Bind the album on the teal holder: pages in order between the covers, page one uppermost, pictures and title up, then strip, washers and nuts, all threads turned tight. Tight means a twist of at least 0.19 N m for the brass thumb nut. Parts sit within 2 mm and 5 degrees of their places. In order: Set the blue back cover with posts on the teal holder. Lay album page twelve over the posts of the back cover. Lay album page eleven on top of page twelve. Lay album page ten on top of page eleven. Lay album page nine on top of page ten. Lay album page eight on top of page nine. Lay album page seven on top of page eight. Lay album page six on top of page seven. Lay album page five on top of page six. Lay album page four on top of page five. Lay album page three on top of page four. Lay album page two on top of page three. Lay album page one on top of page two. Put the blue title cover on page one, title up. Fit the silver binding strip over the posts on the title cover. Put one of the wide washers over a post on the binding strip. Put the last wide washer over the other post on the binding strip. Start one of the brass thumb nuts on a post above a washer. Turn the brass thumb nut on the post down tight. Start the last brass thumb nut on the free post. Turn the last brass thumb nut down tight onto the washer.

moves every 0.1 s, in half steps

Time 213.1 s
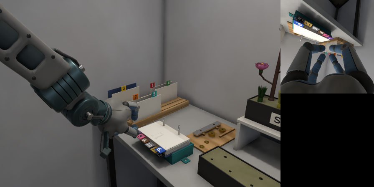C521 R490581403532561573433460563025t500478657i522500658m500522657r478500658e439488322

R453460558457446504500
R452462560457446504500
R452462560457448504500
R449462561457448504500
R449464561457446504500
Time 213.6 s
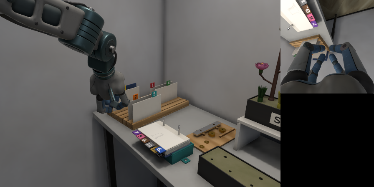C521 R475571418498586550409478536025t500478657i522500658m500522657r478500658e436487332

R451466562459446505500
R454468559461452504500
R463474548467462503500
R474484531477472501500
R488496514488486501500
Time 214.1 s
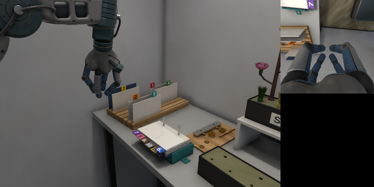C521 R466564429484597520402482507025t500478657i522500658m500522657r478500658e440497358

hold
hold
hold
hold
hold
R500500500
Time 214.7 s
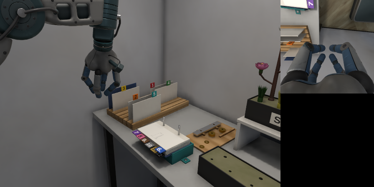C521 R465565429483597520402482507025t500478657i522500658m500522657r478500658e441499360

R499500502
hold
hold
hold
B501500500
B509500500
